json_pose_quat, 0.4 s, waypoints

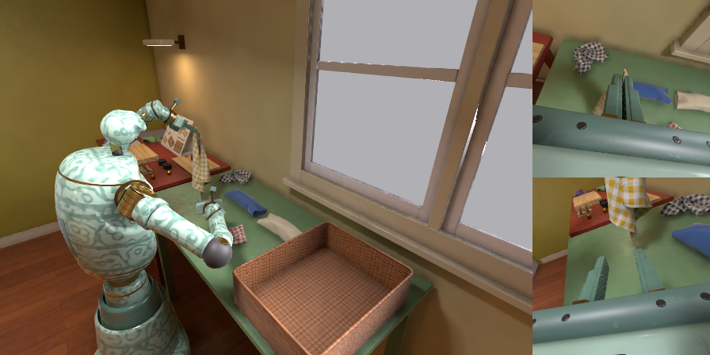R 400 -43 153, 25 95 -18, 97 -25 -1, 36. L 476 171 427, 82 2 -58, 1 -100 -1, 2. Base. Camera -78 -1149 819, 55 72 -43, 80 -61 0
{"right": {"position": [0.400, -0.043, 0.153], "rotation": [0.394, -0.608, -0.468, -0.506], "gripper": 0.036}, "left": {"position": [0.476, 0.171, 0.427], "rotation": [0.008, -0.888, -0.003, -0.460], "gripper": 0.002}, "base": [0.000, 0.000, 0.000]}

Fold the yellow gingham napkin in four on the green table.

{"right": {"position": [0.400, -0.044, 0.153]}, "left": {"rotation": [0.007, -0.892, 0.001, -0.451], "gripper": 0.000}}
